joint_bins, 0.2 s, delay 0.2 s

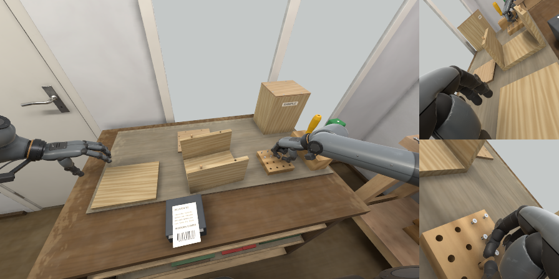R joints 13 93 -33 113 88 -33 -4, 527 -382 51, 0 0 -100, 87 49 0, 0, tips 17 36 107, 25 54 109, 6 44 68, -13 40 60. L joints 36 95 -44 97 147 -57 -75, 525 351 133, 10 -24 -97, -36 90 -26, 85, tips 17 4 123, 28 -97 125, 6 -98 125, -17 -97 122. Torso joints 635. Base. Head -8 43. Camera 133 -12 575, 73 -10 -68, -14 -99 0

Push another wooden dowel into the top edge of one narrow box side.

134 142 141 134 149 116 126 1 128 128 128 128 128 128 128 128 127 128 128 128 128 128 128 128 128 128 128 225 128 128 128 128 128 128 128 128 128 128 128 128 128 128 128 128 128 128
